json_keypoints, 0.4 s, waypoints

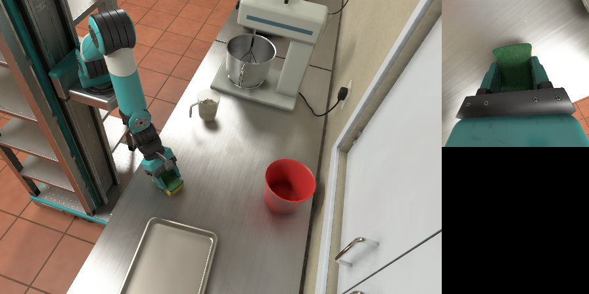R 584 -333 26, 51 -22 -83, -40 -92 0, 53. Camera 840 -850 942, -12 61 -78, 95 30 9
{"arm": {"points": [523.0, -306.9, 125.5, 598.9, -300.0, 25.9, 569.7, -366.9, 25.8]}}

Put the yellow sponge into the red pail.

{"arm": {"points": [512.3, -320.3, 124.2, 586.8, -317.8, 23.7, 555.6, -381.0, 23.8]}}
